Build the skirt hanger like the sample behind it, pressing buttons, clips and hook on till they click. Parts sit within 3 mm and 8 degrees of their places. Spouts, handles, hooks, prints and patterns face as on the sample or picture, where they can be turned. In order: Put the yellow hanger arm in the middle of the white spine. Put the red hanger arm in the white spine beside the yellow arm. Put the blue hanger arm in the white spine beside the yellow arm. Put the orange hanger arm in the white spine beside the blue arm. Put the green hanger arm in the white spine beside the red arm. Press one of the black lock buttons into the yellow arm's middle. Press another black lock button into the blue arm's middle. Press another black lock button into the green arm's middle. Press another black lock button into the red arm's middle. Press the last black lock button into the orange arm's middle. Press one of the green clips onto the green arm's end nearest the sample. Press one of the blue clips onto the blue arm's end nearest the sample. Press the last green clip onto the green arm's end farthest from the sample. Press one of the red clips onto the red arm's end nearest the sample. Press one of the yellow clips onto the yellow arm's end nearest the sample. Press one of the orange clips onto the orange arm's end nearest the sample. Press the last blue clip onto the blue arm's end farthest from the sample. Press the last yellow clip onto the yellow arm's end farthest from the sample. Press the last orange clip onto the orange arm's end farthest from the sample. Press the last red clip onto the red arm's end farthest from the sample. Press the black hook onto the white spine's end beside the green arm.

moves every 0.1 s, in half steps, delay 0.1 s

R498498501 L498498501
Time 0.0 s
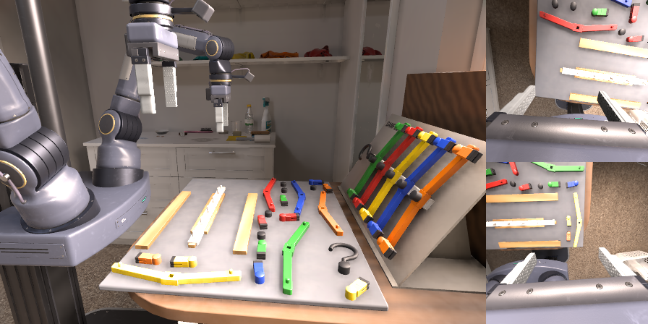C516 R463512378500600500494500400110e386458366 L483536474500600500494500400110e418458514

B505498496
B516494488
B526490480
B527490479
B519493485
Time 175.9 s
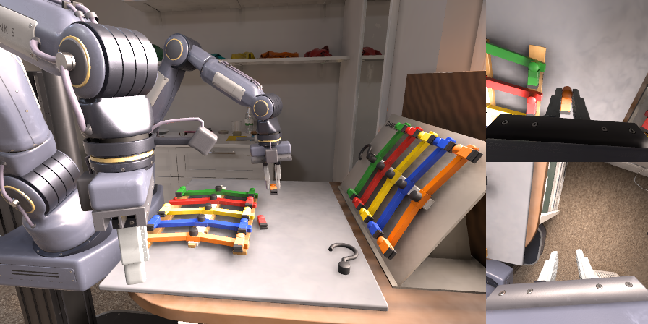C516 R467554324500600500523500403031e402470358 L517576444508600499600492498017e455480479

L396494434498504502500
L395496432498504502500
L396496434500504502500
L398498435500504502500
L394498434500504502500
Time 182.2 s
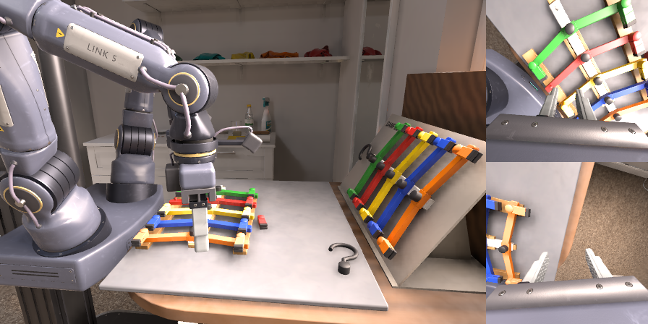C516 R482562356500600499519499402064e410470361 L460565446503600499569497428030e422465500

R544522600 L537484610502544500500
R544522600500504500500 L537484610502542500500
R544524600 L537484610502542500500
R544524598500502498500 L539486610504542500500
R543522596502504498500 L539486608504542500500
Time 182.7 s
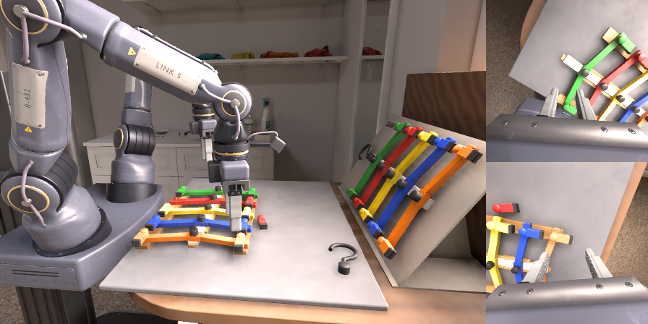C516 R495569383499600499516500401064e426473367 L471561476502600498536498407030e412468516

R541522594 L537486606502542502500
R544526598500504500500 L539486610502544502500
R541524592 L537486608502542500500
R533522577 L537488606502542500500
R525518557502502498500 L537488606502542500500
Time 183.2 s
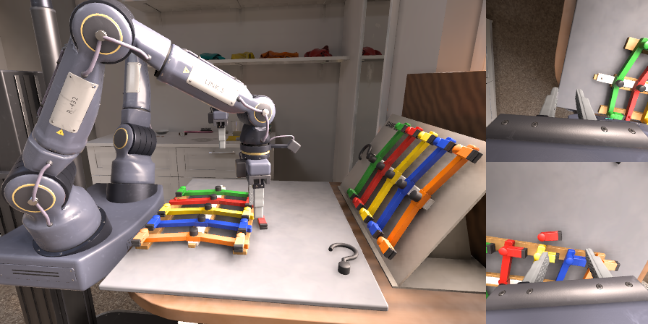C516 R506575409499600499513499401064e442479380 L481558505501600499497499400030e409469519

R517514540 L539488606502542500500
R511508523 L536488600502540500500
R503504510 L528490585502536500500
L522492566502528500500
R498498498 L516494547502520500500
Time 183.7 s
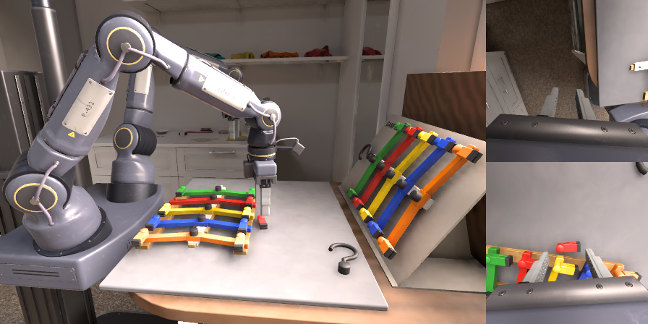C516 R510579417500600500512500401064e448483387 L490555532500600499462499407030e418468516

L509496527502512500500
L503496512
hold
hold
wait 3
R498500496 L498498496
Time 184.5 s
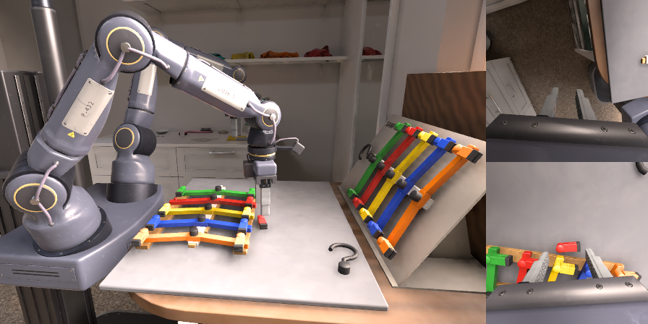C516 R510578417500600500512500401064e448482387 L493554537500600500456500410030e422469515

R497500494 L497498494
hold
R498498498
hold
R498500500
R498514498500502500500
R498530498502504500500
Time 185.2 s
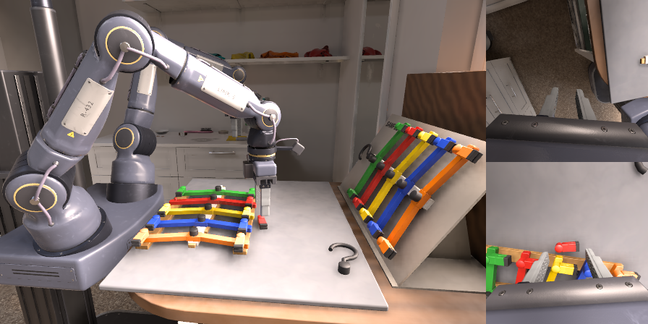C516 R510579416500600500512500401064e448482386 L492554537500600500456500410030e422469515

R498538498
R498534498
R498528498
R498520498
hold
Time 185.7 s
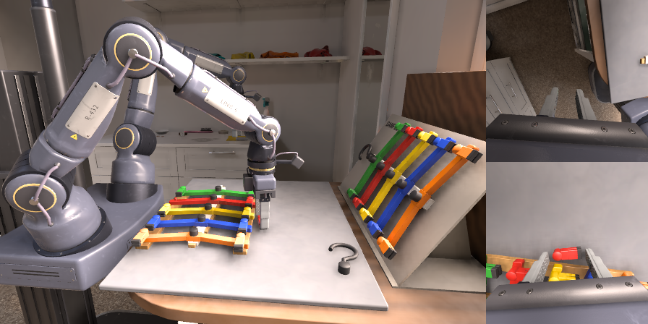C516 R510587416500600501511501401064e451485387 L492554537500600500456500410030e422469515

hold
R498498498500500500460
R498498498500500500460
R498500500500500500460
R498500500500500500460
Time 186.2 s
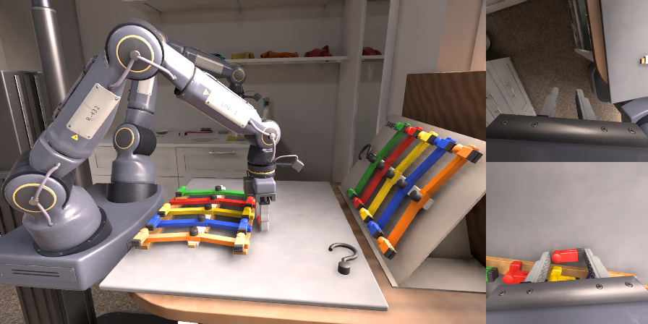C516 R510589416500600501511501401053e452486387 L492554537500600500456500410030e422469515

R498500500500500500490
R498500498500500500490
R498496498500500500490
R498484498
R500466500
R504450500
R512442501
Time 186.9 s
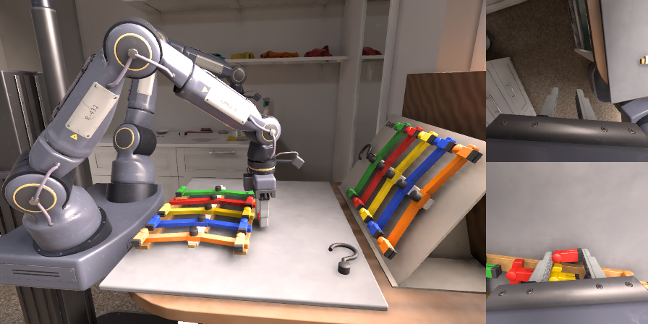C516 R510585416500600501510501401051e450485387 L492554537500600500456500410030e422469515

R543456505500496498500
R569480508500494496500
R563516505500494496500
R543540503500496496500
R522542501
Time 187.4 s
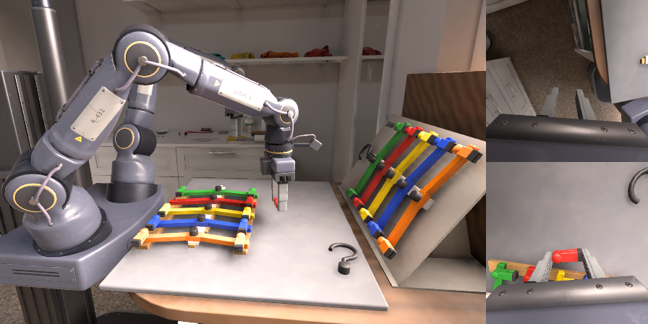C516 R522578417501600500514500401051e455489389 L493555537500600500456500410030e422469515

R508530501
R500514498
hold
hold
hold
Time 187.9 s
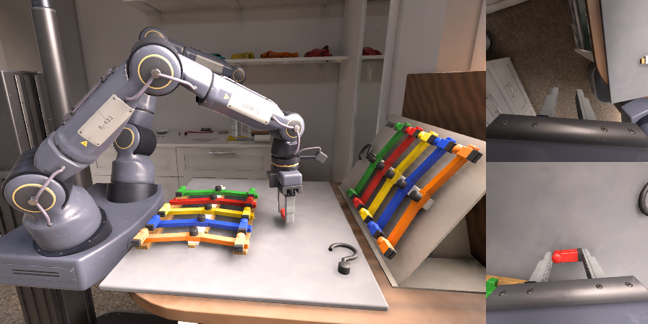C516 R526585418503600500514500401051e458493390 L492554537500600500456500410030e422469515

R498502500
R498506500
R496510498
R496510498
R498508498
R500508498
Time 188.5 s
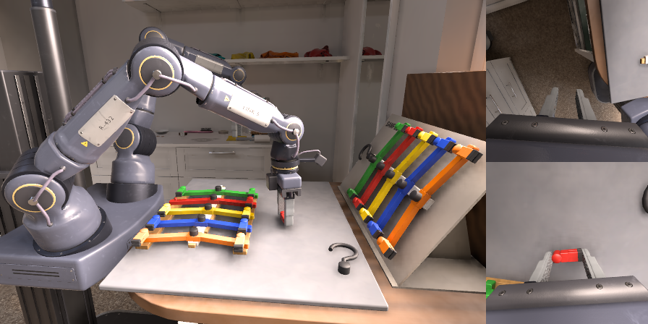C516 R525587418502600500515500401051e459493391 L492554537500600500456500410030e422469515

R500508498
R498504498
hold
hold
R498502498500500498513
hold
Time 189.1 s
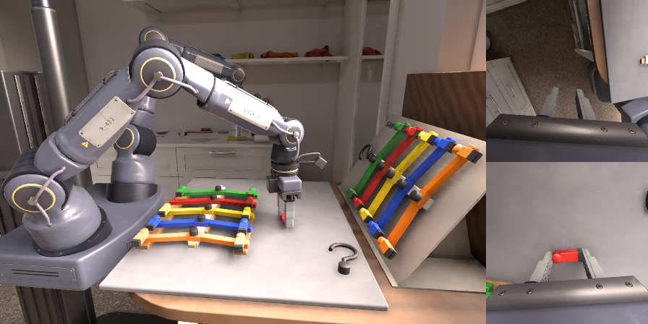C516 R525589418503600500515500401051e459494391 L492554537500600500456500410030e422469515

R498502498500500500500
hold
hold
hold
R498490498
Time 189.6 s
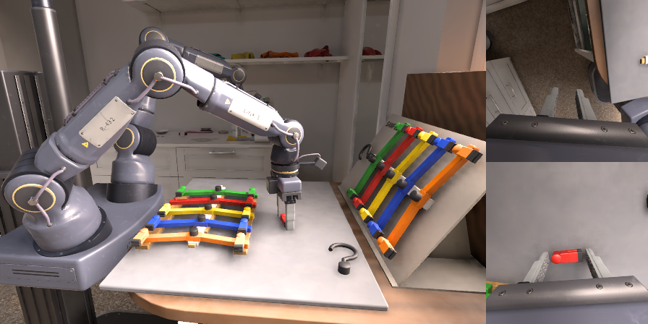C516 R525589418503600500515500401064e459494391 L493554537500600500456500410030e422469515

R498476498
R496462498
R496454498
R498458500500508500500
R498466502500522500500
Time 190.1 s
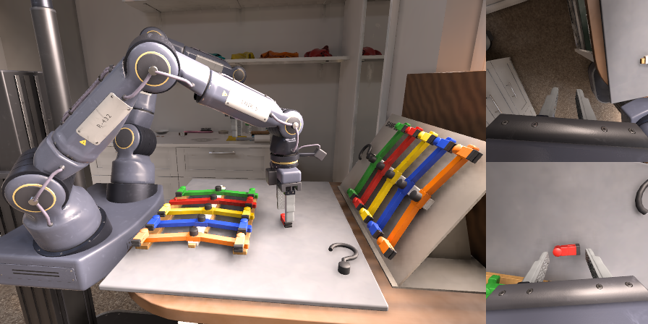C516 R525582418503600500514500401064e457491390 L492554537500600500456500410030e422469515

R498476502502538502467
R498484502502552502500
R498490504502560502500
R496494504500564500500
R496496502500566500500
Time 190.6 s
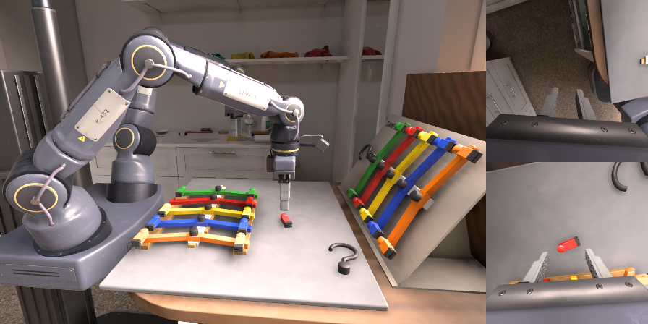C516 R525576419502600501476501403063e455489393 L492554537500600500456500410030e422469515

R496498504502566502500
R498500504502566502500
R498502502500566502500
R498502502500566502500
R498502504500566500500
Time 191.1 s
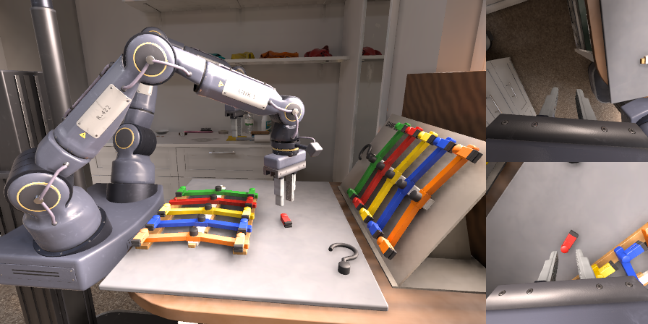C516 R525576420501600500424501435031e454489399 L492554537500600500456500410030e422469515

R496504504500558500500
R496506502500546500500
R498506500500536500500
R498504500500524500500
R498504498500514500500
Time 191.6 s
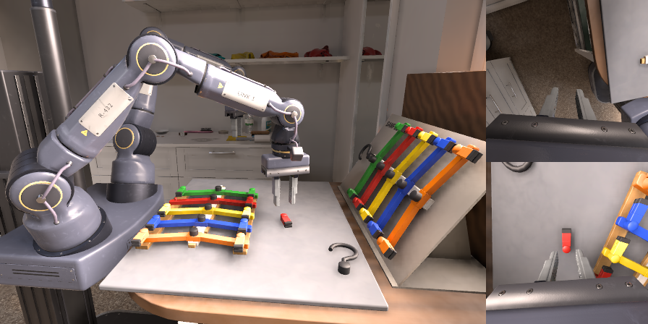C516 R525578421500600500402500480031e454490404 L492554537500600500456500410030e422469515

R498502498
hold
hold
R498514500
R500532500
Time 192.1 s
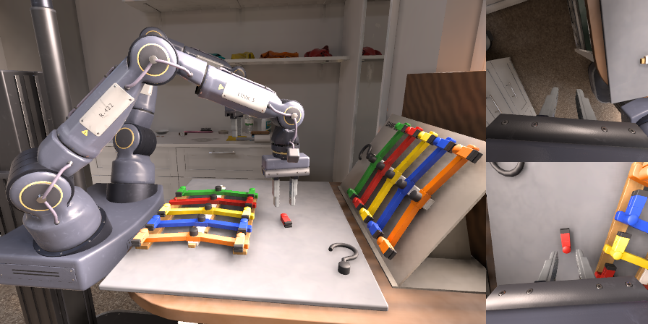C516 R525579421500600500401500486031e454490404 L492554537500600500456500410030e422469515

R500538498
R498536498
R498528500
R498518500
R498508498
